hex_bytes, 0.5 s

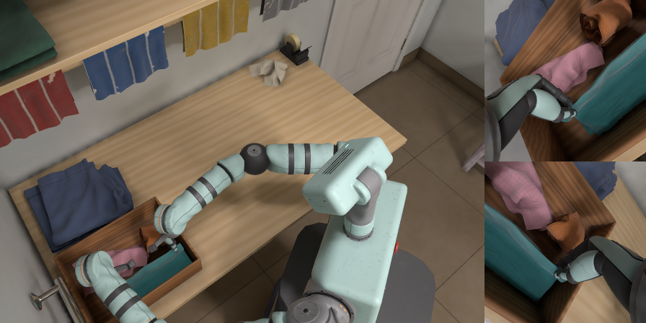R -192 1176 478, 25 91 -34, -54 42 73, 0, tips 12 31 105, 18 41 105, 4 44 106. L -345 1177 359, 25 91 -34, 54 -42 -72, 0, tips 12 -31 105, 18 -42 105, 4 -42 105. Base. Camera 2052, 1 83 56, 100 -2 0

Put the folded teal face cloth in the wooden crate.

8068468258237F8804FFF8008008008008008008008008007FB7BA8297C27FD801FF3800800800800800800800800800800800800
